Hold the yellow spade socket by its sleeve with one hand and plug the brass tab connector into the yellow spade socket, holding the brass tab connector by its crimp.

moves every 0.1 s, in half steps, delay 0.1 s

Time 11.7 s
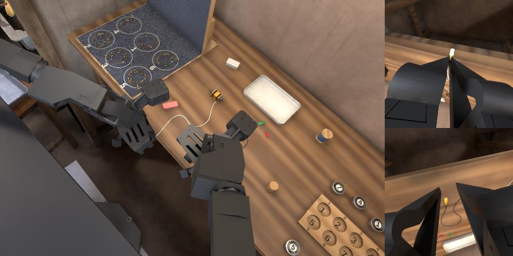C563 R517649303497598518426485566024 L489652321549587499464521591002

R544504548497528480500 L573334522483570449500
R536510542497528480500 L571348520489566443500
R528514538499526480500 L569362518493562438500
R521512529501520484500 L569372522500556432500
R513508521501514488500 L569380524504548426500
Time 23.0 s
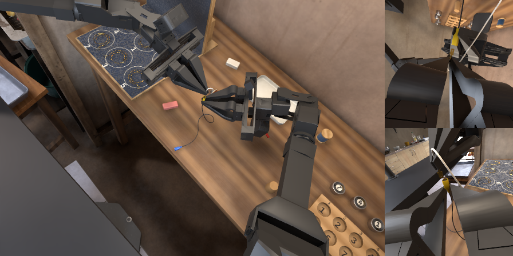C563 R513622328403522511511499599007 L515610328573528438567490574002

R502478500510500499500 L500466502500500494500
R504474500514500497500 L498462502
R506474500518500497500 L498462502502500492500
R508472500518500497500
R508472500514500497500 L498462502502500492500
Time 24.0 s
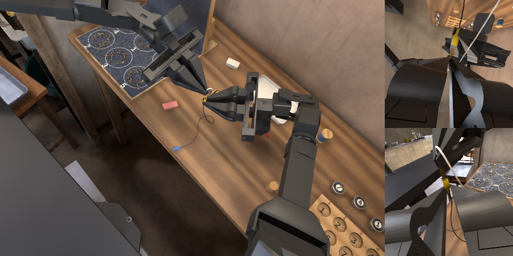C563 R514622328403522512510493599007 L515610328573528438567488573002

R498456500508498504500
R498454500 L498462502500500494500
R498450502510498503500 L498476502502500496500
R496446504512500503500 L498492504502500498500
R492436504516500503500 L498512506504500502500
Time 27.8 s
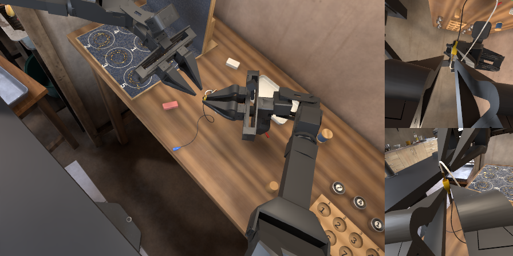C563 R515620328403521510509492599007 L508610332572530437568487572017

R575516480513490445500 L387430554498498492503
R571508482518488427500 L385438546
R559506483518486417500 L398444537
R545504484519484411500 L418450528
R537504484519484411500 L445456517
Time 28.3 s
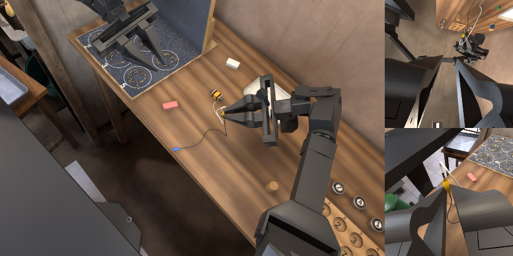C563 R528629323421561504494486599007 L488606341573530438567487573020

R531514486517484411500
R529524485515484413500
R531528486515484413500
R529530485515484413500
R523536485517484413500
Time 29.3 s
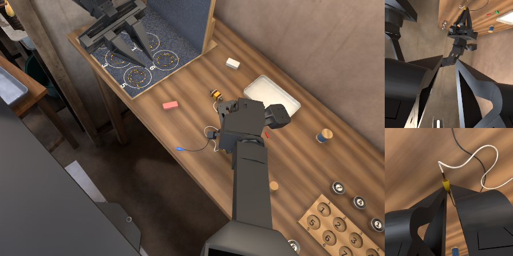C563 R535657315512599505464500593007 L485606342573530438567488573020

R502516498
hold
hold
hold
R510486509
R521480517502500500500 L494456500
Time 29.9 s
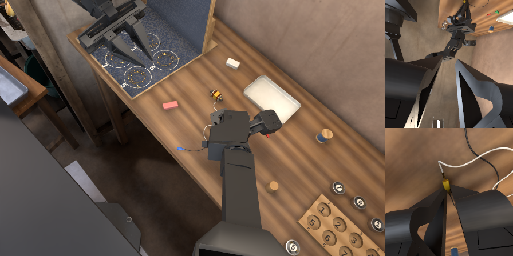C563 R535659314516599506462501593007 L485606342573530438567488573020

R537478526
R550480535
R546486532
R535492526
R519492519
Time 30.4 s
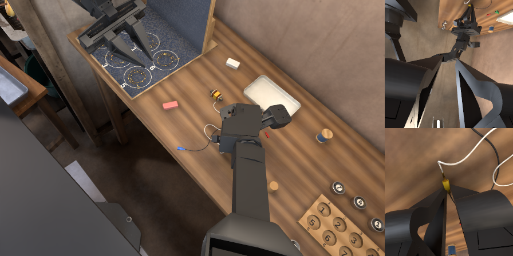C563 R542659318516599505462501593007 L485606342573530438567488573020

hold
R505486512
hold
R505486510504500500514
hold
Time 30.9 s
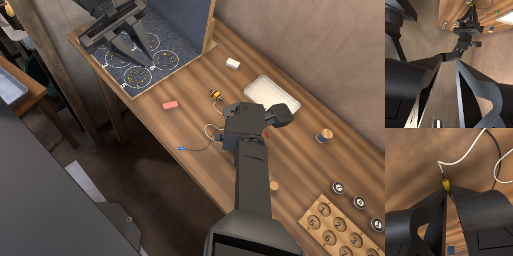C563 R543659318515599505462501592020 L485606342573530438567488573020

hold
hold
R506482508
R504460508506500498500
R502432506508500498506
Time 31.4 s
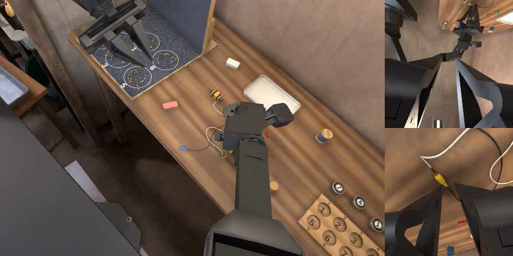C563 R543659318515599505462501592021 L485606342573530438567488573020

R496404494508500498500
R493378480508500498504
R488370463
R482376453
R484392459
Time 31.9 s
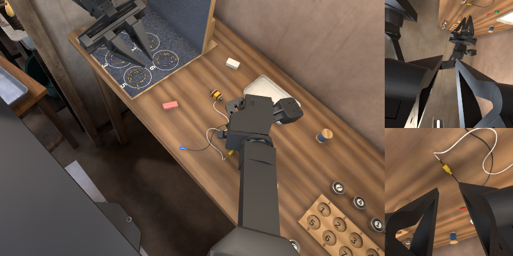C563 R542647314515599505462501593031 L485606342573530438567488573020

R488412469
R491438484
hold
hold
R496468502
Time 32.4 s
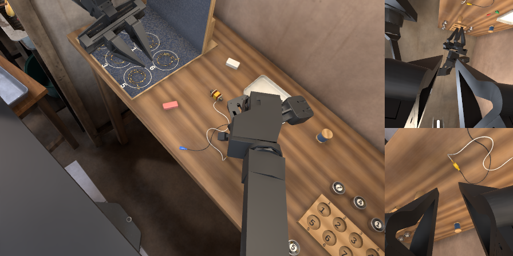C563 R540637308515599505462501593031 L485606342573530438567488573020

hold
hold
hold
hold
hold
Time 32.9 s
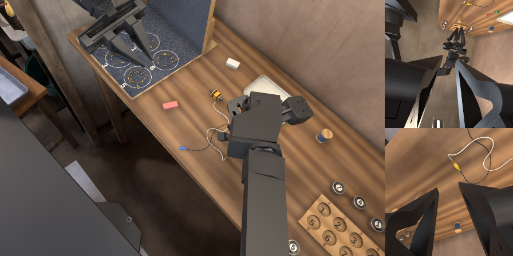C563 R540637308515599505462501593031 L485606342573530438567488573020

hold
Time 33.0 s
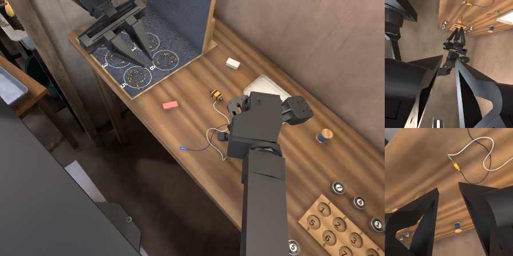C563 R540637308515599505462501593031 L485606342573530438567488573020

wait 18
R498470504
done
